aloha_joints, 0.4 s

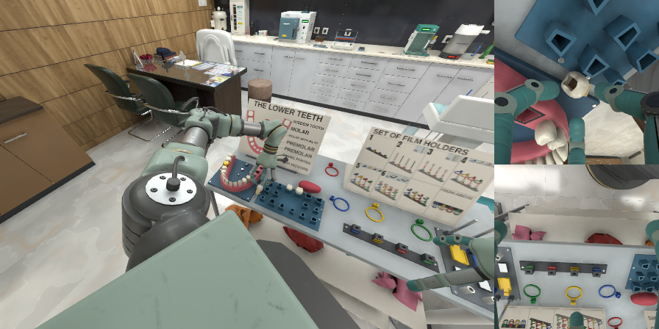R joints 92 33 -81 114 -126 121 130, 436 -120 256, 0 0 -100, 0 100 0, 142, tips 0 -82 147, 71 41 147, -71 41 147. L joints 65 62 -83 84 -119 108 -95, 397 413 48, -35 -15 -92, 17 -98 9, 42, tips 0 29 146, 25 -14 147, -25 -14 147. Torso joints 453. Base. Head 54 46. Camera 73 67 647, 40 57 -72, 81 -58 0
[1.127, 1.079, -1.451, 1.474, -2.084, 1.891, -1.660, 0.30, 0.000, 0.029, 0.146, 0.025, -0.014, 0.147, -0.025, -0.014, 0.147, 1.606, 0.571, -1.421, 1.992, -2.201, 2.116, 2.276, 1.00, 0.000, -0.082, 0.147, 0.071, 0.041, 0.147, -0.071, 0.041, 0.147, 0.453, 0.000, 0.000, 0.000, 0.951, 0.802]

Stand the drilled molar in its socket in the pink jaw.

[1.139, 1.057, -1.483, 1.422, -2.060, 1.903, -1.850, 0.30, 0.000, 0.029, 0.146, 0.025, -0.014, 0.146, -0.026, -0.014, 0.147, 1.606, 0.571, -1.421, 1.992, -2.201, 2.116, 2.276, 1.00, 0.000, -0.082, 0.147, 0.071, 0.041, 0.147, -0.071, 0.041, 0.147, 0.453, 0.000, 0.000, 0.000, 0.950, 0.802]
